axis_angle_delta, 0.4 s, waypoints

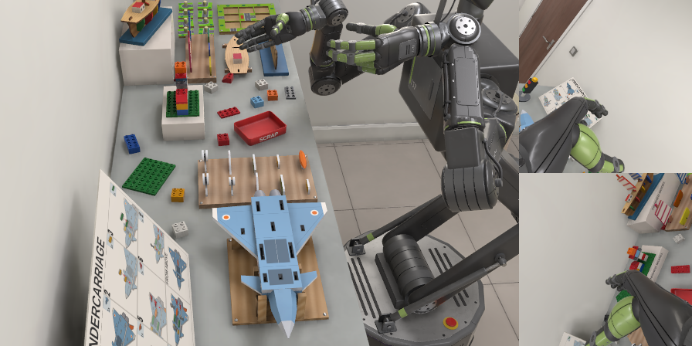R 499 -153 343, 73 68 2, 63 -66 -40, 96, tips 15 -12 123, 21 106 124, 4 106 125, -13 107 122, -28 104 102. L 396 216 522, 80 -59 -11, -60 -80 -1, 82, tips 15 3 124, 23 -93 125, 6 -97 125, -10 -40 66, -22 -39 60. Base. Camera 743 1230 1081, -14 -75 -65, -99 17 2

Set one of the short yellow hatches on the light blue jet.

right position: 0.1 -0.8 0.0
left position: 3.1 -2.6 -4.3; rotation: 0.83 0.51 -0.24 15.7; gripper: 4.7; thumb: 0.0 -1.9 0.0; index: 0.1 1.8 0.0; middle: 0.0 1.8 0.0; ring: 0.0 0.0 0.0; little: 0.0 0.0 0.0
base: 0.0 0.0 0.0
